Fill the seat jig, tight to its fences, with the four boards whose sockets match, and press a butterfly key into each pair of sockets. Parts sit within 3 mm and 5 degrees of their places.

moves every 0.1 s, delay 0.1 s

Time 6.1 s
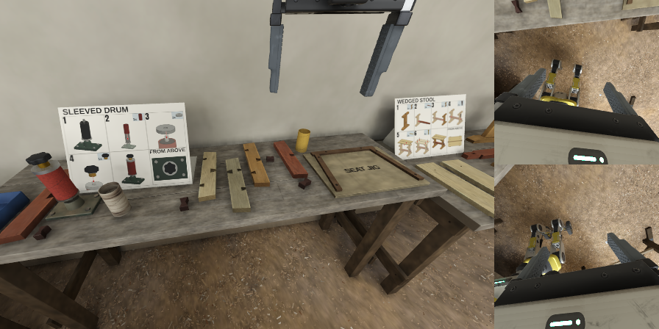C535 R598513268500600500599500485110e609484204 L526516316500600500599500485110e461478288 E508536

B537501525
R500500503 L500501503 B547501532
R499500502 L499500502 B555502537
B560502541
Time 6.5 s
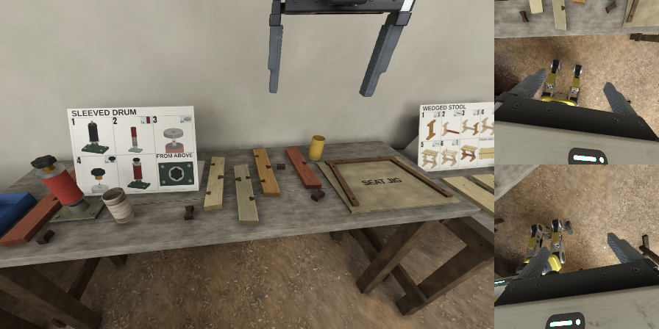C535 R598513268500600500599500485110e608484202 L526516316500600500599500485110e461478287 E508536

B563503543
R500500501 B563503543
B561502542
B557502539
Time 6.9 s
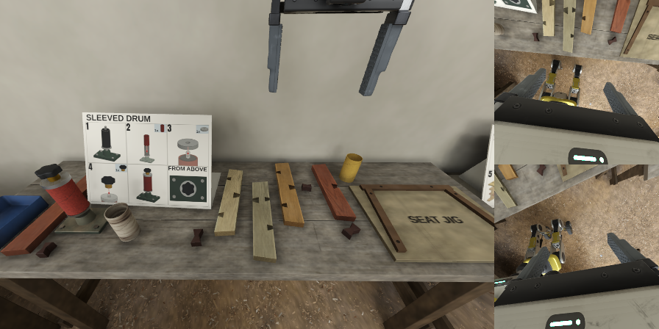C535 R598513268500600500599500485110e609484207 L525516316500600500599500485110e461478290 E508536

B550502534
B541501528
B530501521
B518500513
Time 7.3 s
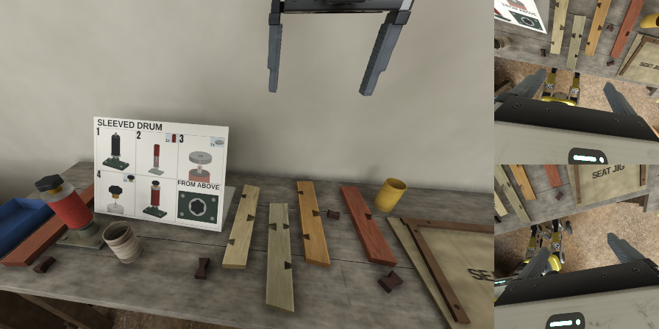C535 R598513268500600500599500485110e609484203 L525517316500600500599500485110e461478288 E508536

R500499497
hold
hold
L500500500
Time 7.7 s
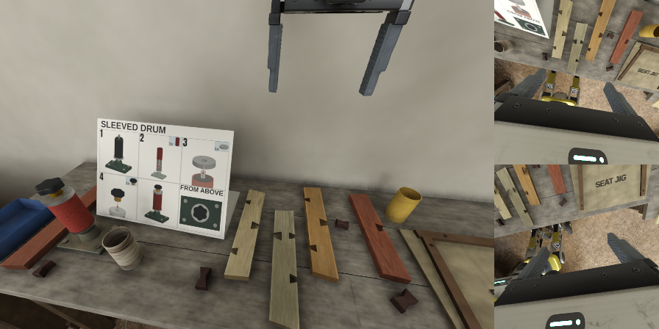C535 R598513268500600500599500485110e608484202 L525516316500600500599500485110e461478287 E508536

hold
hold
hold
E496501
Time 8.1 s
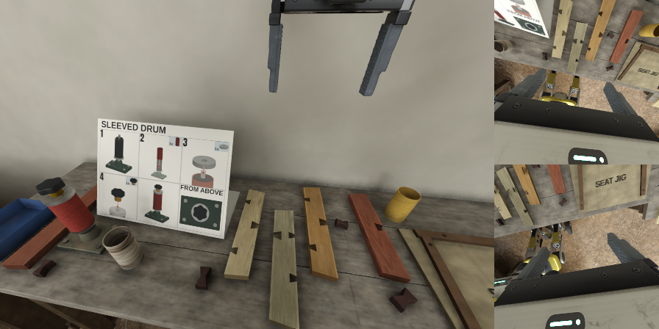C535 R598513268500600500599500485110e608484202 L526516316500600500599500485110e462478287 E508536

E478510
E449523
E422536
E410542
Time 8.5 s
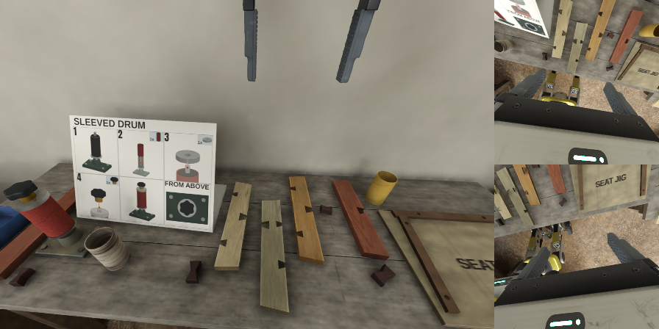C539 R593512281500600500600500498110e611483216 L514515319500600500600500498110e455476282 E501539

E421537
E449523
hold
hold
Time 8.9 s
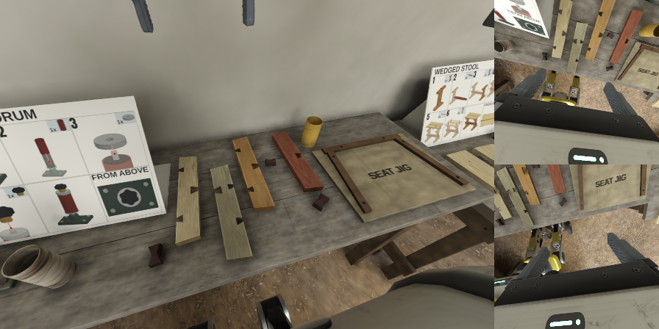C547 R573509308500600500596500528110e610480252 L486512321500600500596500528110e440474267 E483548

hold
hold
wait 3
R502501501500501501500
R505503504500502502500
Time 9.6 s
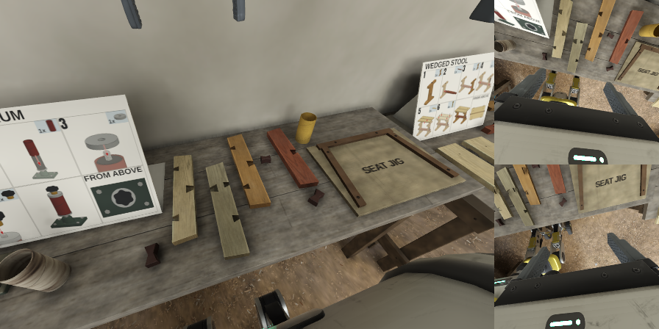C547 R572509309500600500596500529110e610480254 L485512321500600500595500530110e440473266 E482548

R510506507501503503500
R515510511501505505500
R518515514501507507500
R521520518501509508500
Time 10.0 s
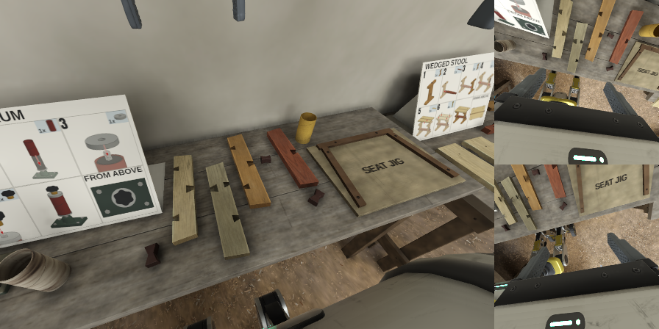C547 R578513314492600502597508522110e615487255 L485512321500600500595500530110e440473266 E482548

R523526521501509509500
R522532523500509509500
R519539526498509509500e515537514
R515546528497509509500e513541519
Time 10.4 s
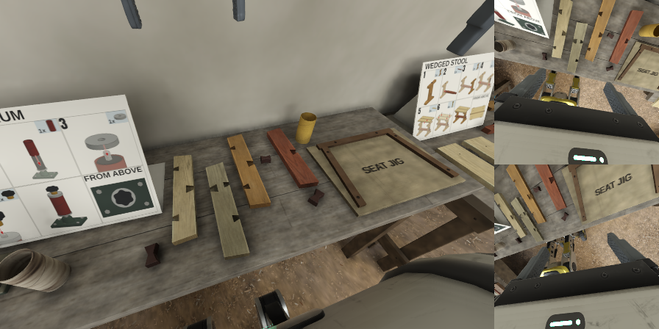C547 R586525322480598503597520510110e620497258 L485512321500600500595500530110e440473266 E482548

R509553529497507508500e509542523
R500557530496505506500e505544525
R490559530495504504500e500544530
R481560530495502502500e494541534
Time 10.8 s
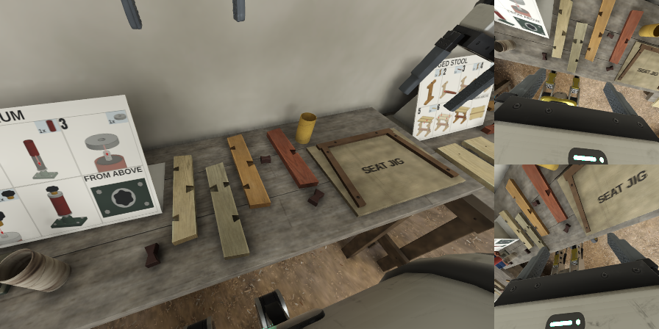C547 R588552337468595499595532498110e624521271 L485512321500600500595500530110e440473266 E482548

R473559529496499500500e489539536
R465557527496497498500e483534538
R459552525497495496500e478528538
R456545523499493494500e475520537
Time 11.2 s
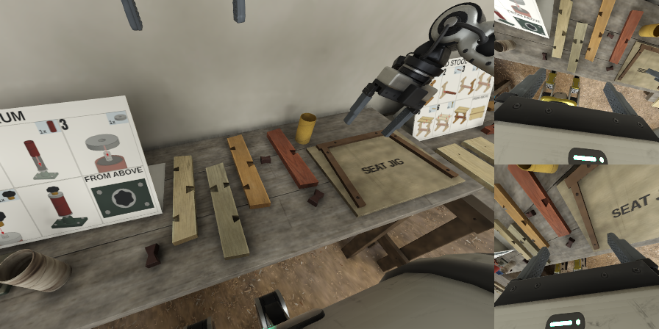C547 R573577349470595491595530500110e617536288 L485513321500600500595500530110e440473266 E482548

R455540520501492493500e472515536
R456533518503491492500e471512532
R459527516504491491500e470508530
R462521514505491491500e471504526
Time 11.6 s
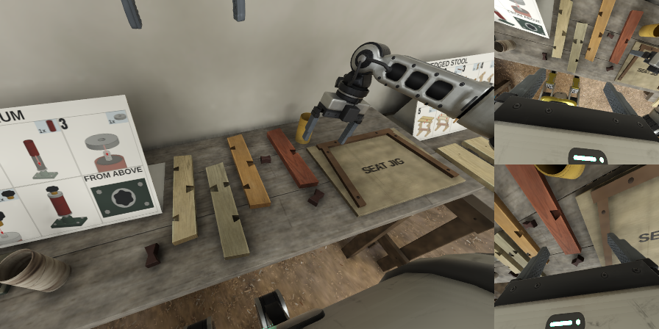C547 R556591357481598490597520512110e607541300 L485512321500600500595500530110e440473266 E482548

R467516512505491492500e473501522
R472512510505492493500e476500518
R477508509505493493500e480498514
R482505507505495494500e484497511
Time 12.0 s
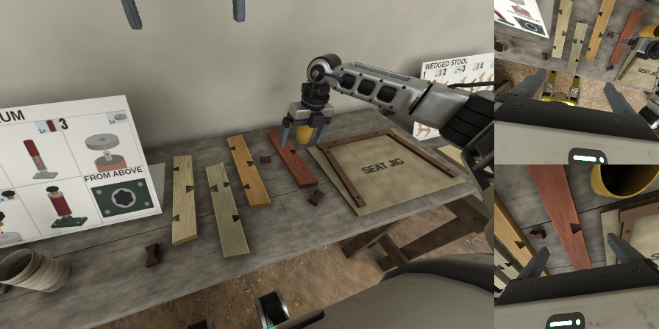C547 R541598362496600496596505527110e593542312 L485512321500600500595500530110e440473266 E482548

R488503505504497496500e489498507
R493502503502498498500e493500504
Re498499501
hold
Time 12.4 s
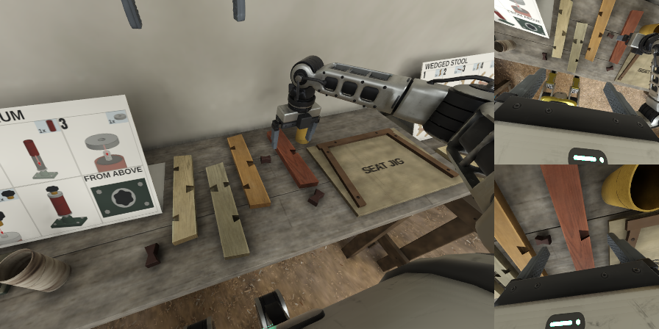C547 R538599364500600500595500530110e589541314 L485512321500600500595500530110e440473266 E482548

hold
R500500500
R500501500500500500465
R501510499
R501520499
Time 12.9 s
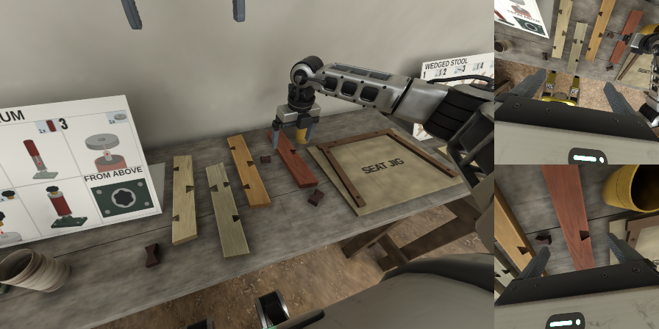C547 R538600364500600500595500530079e589542314 L485512321500600500595500530110e440473266 E482548

R501517499
R500508500
R500502500
hold
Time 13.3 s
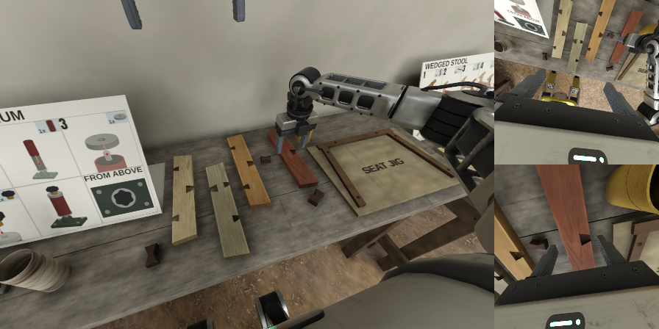C547 R538606364500600500595500530075e589544314 L485512321500600500595500530110e440473266 E482548

hold
R500510500500500501500
R500519500
R500519499
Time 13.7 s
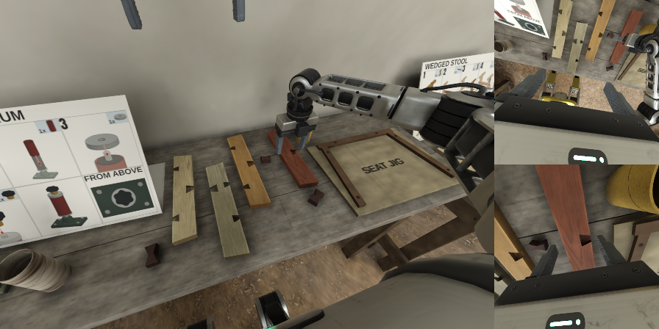C547 R538609364500600500595501530075e589545313 L485512321500600500595500530110e440473267 E482548

R500513500
R500507500
hold
hold
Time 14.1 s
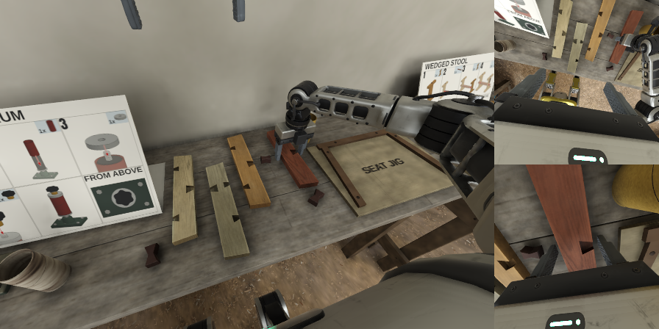C547 R538614364499600500595501530075e589547313 L485512321500600500595500530110e440473266 E482548

R500500500500500500460
R500500500500500500460
R500500500500500500460
R500500500500500500490
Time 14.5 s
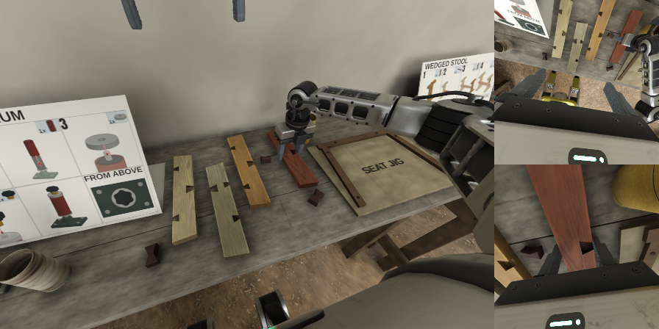C547 R538614364499600500595501530057e588547313 L485512321500600500595500530110e440473266 E482548

R500500500500500500490
R500500500500500500490
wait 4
R500484500
R500467500
R500453501500500500500
R500446500
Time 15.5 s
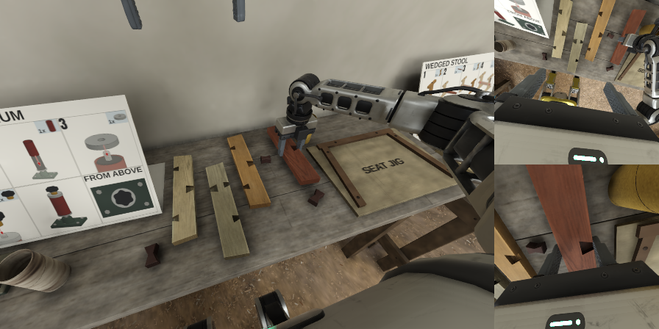C547 R538604363500600500595500530057e590542313 L485512321500600500595500530110e440473266 E482548

R500444501
R501447501
R504460500499503500500
R510475501499507500500
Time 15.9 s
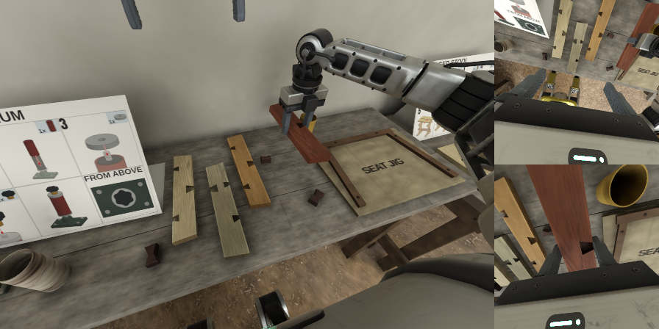C547 R538581364499600500596501529057e590534314 L485512321500600500595500530110e440473266 E482548

R521491502500514500500
R532501503500521499500
R541506504500526499500
R547507504500530500500
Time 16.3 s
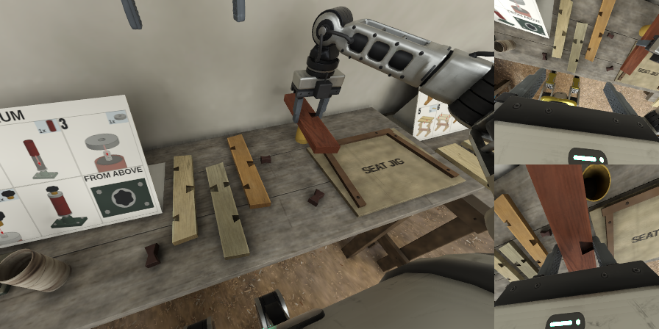C547 R549578365500600499600500504057e597534310 L485512321500600500595500530110e440473266 E482548

R549508504500532500500
R548508504500532499500
R548508504500531499500
R548509504500531500500
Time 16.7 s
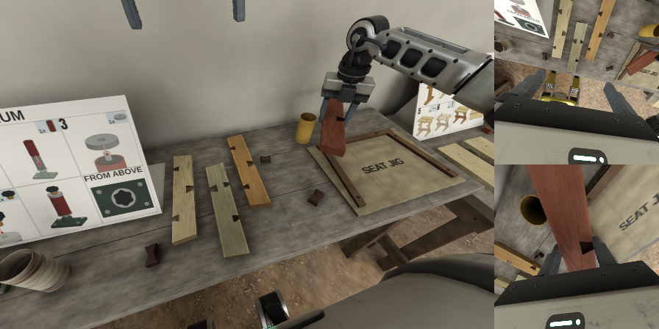C547 R568581366500600499593500463057e604534304 L485512321500600500595500530110e440473266 E482548

R548509504500532500500
R548509504500532499500
R548510504500531499500
R546510504500529500500
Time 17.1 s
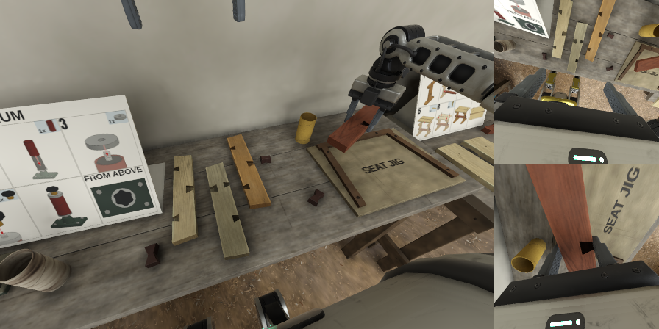C547 R592586368500600499559499420057e610534298 L485512321500600500595500530110e440473266 E482548

R536511503500523500500
R526514502501517499500
R514520501501510499500
R506524500500504500500
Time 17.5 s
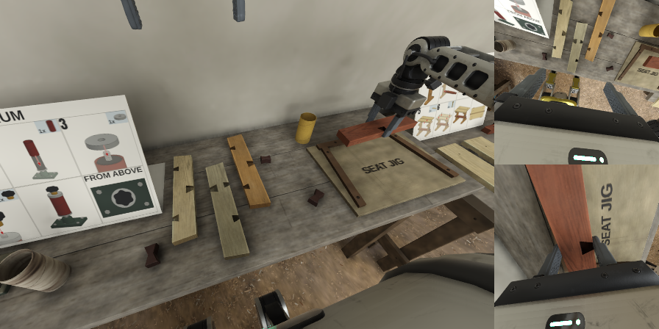C547 R606591369499600499532499405057e610535297 L485512321500600500595500530110e440473266 E482548

R501517500
R500507500
R500501500
hold
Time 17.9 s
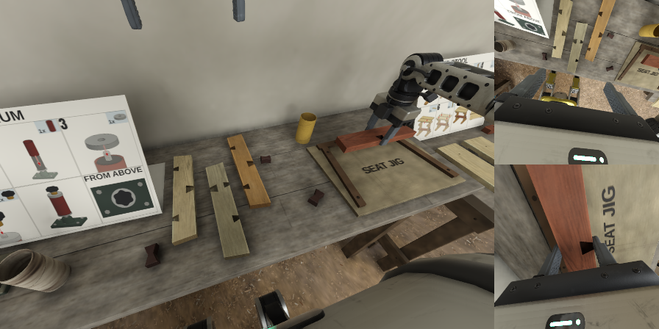C547 R607599369499600499529499404057e610537298 L485512321500600500595500530110e440473266 E482548

hold
R499499500
R499501500
R499511499
R499521498
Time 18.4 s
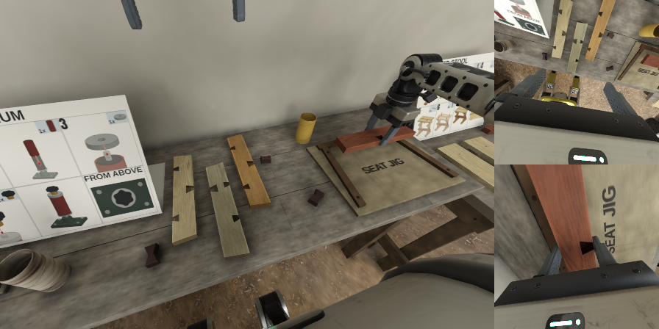C547 R607600369499600499529499404057e610538298 L485512321500600500595500530110e440473266 E482548

R500522499501501500500
R500518500
R500513500500500500500
R500509500500499500510
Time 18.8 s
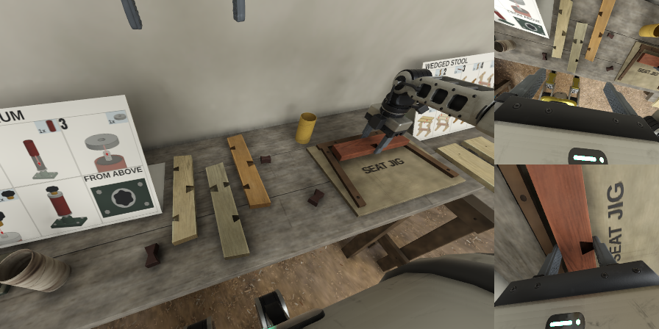C547 R607608368499600500528500404057e609540298 L485512321500600500595500530110e440473266 E482548

R500504500500500500509
hold
R500500500
hold
hold
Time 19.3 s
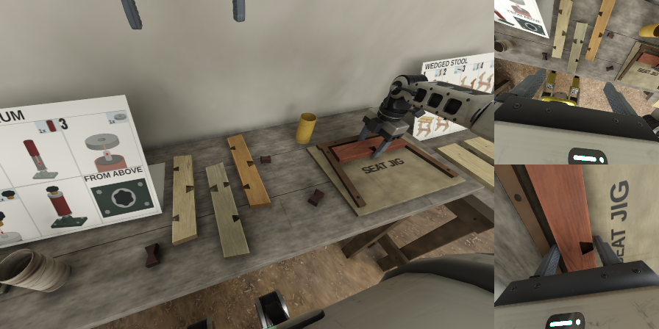C547 R607611369499600499528500404066e609541298 L485512321500600500595500530110e440473266 E482548

R500498500508500502500
R500496501516500505500
R501494500518500506500
R499494502517500506500
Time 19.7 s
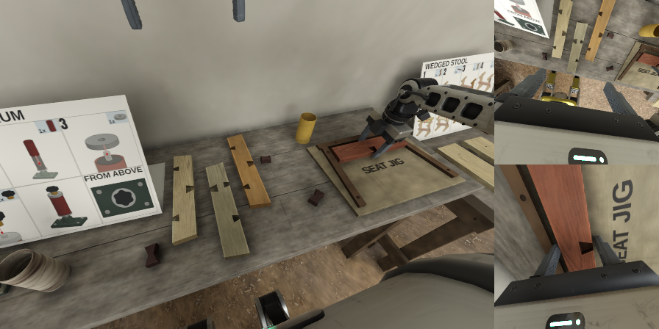C547 R607610369495599515528515405066e613539292 L485512321500600500595500530110e440473267 E482548

R496496508511500504500
R495498514
R494500516
R496500513
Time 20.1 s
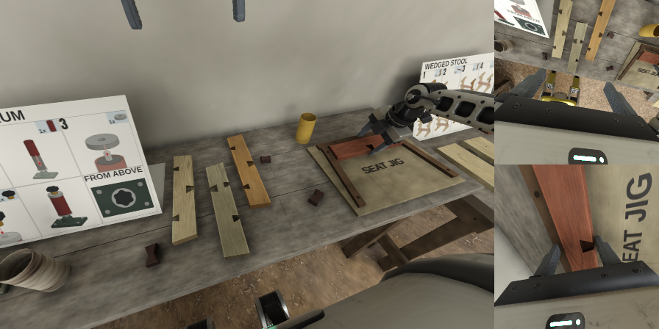C547 R606608373491596527527529408067e617537287 L485512321500600500595500530110e440473266 E482548

R497500507
hold
hold
hold
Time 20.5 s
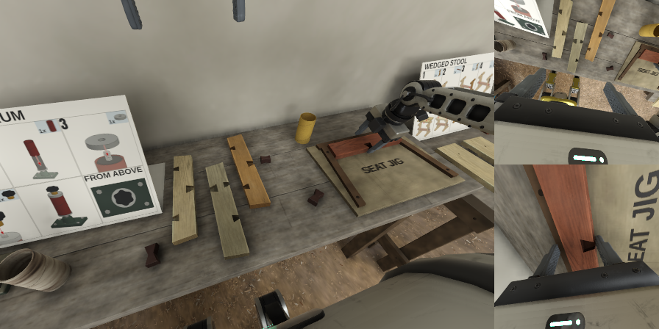C547 R605608375491596526527527408068e615539291 L485512321500600500595500530110e440473267 E482548

R500497500501500500500
R502493495500500500500
R501481494497500499500
R497471494494501498509
R485475492493505498500
